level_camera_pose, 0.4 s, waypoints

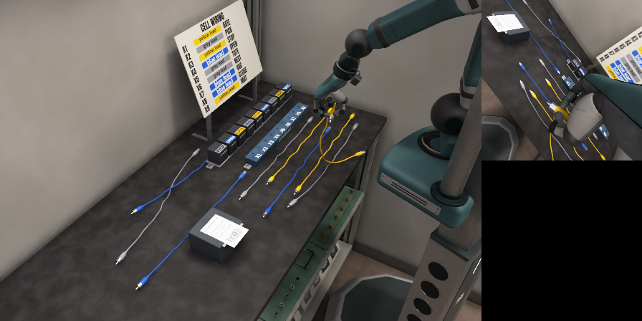R 267 743 1110, 30 95 -10, -90 32 30, 1, tips 20 33 106, 19 55 109, 6 45 63. Base. Camera 1027, 0 63 77, 100 0 0
R567686528530595490410532530001t500500500i500500500m500500500 B500500500

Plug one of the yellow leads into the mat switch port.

R588667555550586489419551528000t501514491i504481487
